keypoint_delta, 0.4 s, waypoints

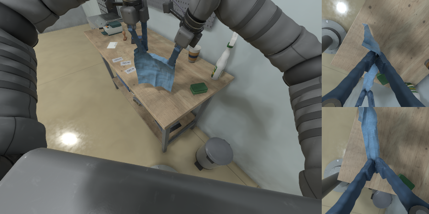R 48 272 437, -28 92 29, 46 -14 88, 1. L -79 251 503, 7 99 13, 45 -15 88, 1. Camera 1416, 0 82 58, 100 0 0

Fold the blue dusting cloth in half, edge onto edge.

R500500500502499503498500495 L500500500498501496502499504
